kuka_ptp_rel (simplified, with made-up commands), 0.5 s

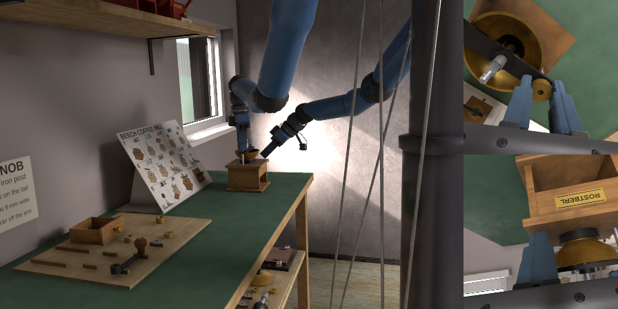R joints -19 34 47 35 -46 -52, 683 92 924, 42 58 -69, -81 58 0, 0. L joints -2 33 70 0 -102 83, 627 200 972, 1 0 -100, -99 16 -1, 24. Torso joints 785. Base. Camera -799 655 1219, 94 -27 -18, -29 -96 -6

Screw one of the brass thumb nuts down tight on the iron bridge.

R: PTP_REL {A1 -0.03, A2 1.27, A3 -3.61, A4 1.35, A5 1.89, A6 -1.89}
R: GRIP(1.1)
L: PTP_REL {A1 -0.09, A2 0.12, A3 -0.27, A4 -0.21, A5 -0.03, A6 -55.72}
L: GRIP(0.5)
